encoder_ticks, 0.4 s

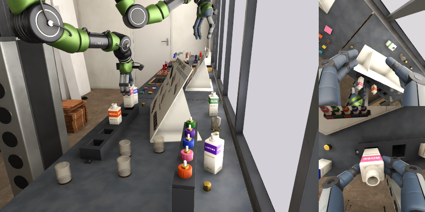R joints -71 5 81 16 -49 154, 215 237 125, 0 -1 -100, 1 -100 1, 35, tips 0 -26 145, 12 26 146, -12 26 146. L joints 32 25 95 42 -107 115, 558 439 364, 0 0 -100, 64 -77 0, 57, tips 0 38 145, 12 -36 147, -12 -36 147. Torso joints 819. Base. Camera 550 -711 377, -18 93 -32, 98 18 -2
1239,2106,2969,2228,1486,3801,35,0,-26,145,12,26,146,-12,26,146,2415,2327,3123,2524,830,3356,57,0,38,145,12,-36,147,-12,-36,147,819,0,0,2048

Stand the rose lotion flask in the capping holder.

1239,2124,2873,2245,1561,3778,20,0,-11,140,12,14,143,-12,13,143,2415,2327,3123,2524,830,3356,58,0,37,145,12,-37,147,-12,-37,147,819,0,0,2048
